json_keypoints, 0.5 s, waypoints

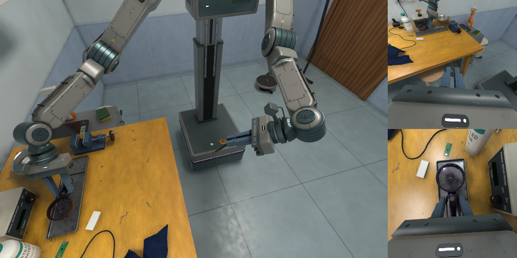R 611 -738 52, 44 -1 -90, 0 -100 1, 34. L 661 -176 179, -38 -77 -52, -88 47 -5, 8. Camera 967 -362 625, -65 15 -75, 26 97 -3
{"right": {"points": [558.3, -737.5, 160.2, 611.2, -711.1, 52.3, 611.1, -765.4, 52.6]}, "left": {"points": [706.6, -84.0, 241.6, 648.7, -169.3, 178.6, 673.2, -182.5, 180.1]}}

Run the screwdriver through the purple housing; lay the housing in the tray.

{"right": {"points": [555.4, -738.1, 127.6, 611.5, -715.0, 21.3, 611.4, -762.7, 21.6]}, "left": {"points": [706.7, -84.2, 241.6, 650.0, -170.2, 178.7, 672.0, -182.0, 180.0]}}
